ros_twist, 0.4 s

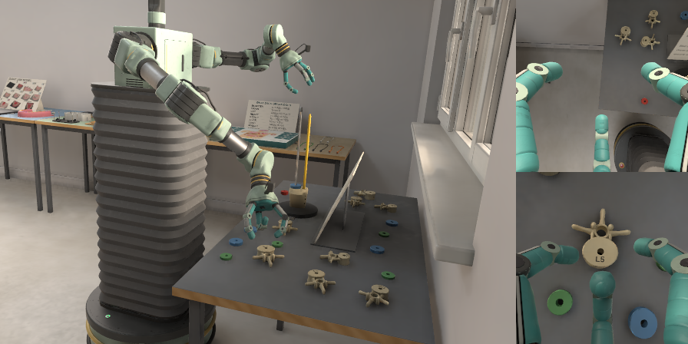R 598 -389 48, 29 -59 -75, -96 -16 -25, 54, tips 0 -36 138, 42 24 147, 18 -10 95. L 524 329 437, 58 14 -80, 49 -85 20, 89, tips 0 56 146, 49 -29 147, -39 -23 147. Base. Camera 908 -1460 523, -29 92 -25, 95 31 5

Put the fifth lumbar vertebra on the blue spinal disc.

right_twist: {linear: {x: 0.015, y: -0.011, z: -0.078}, angular: {x: 0.00, y: 0.00, z: 0.00}}
right_gripper: {position: 0.054}
right_thumb: {thumb_x: 0.000, thumb_y: 0.000, thumb_z: 0.000}
right_index: {index_x: 0.000, index_y: 0.000, index_z: 0.000}
right_middle: {middle_x: 0.000, middle_y: 0.000, middle_z: 0.000}
left_twist: {linear: {x: 0.000, y: 0.000, z: 0.000}, angular: {x: 0.00, y: 0.00, z: 0.00}}
left_gripper: {position: 0.089}
left_thumb: {thumb_x: 0.000, thumb_y: 0.000, thumb_z: 0.000}
left_index: {index_x: 0.000, index_y: 0.000, index_z: 0.000}
left_middle: {middle_x: 0.000, middle_y: 0.000, middle_z: 0.000}
cmd_vel: {linear: {x: 0.000, y: 0.000}, angular: {z: 0.000}}
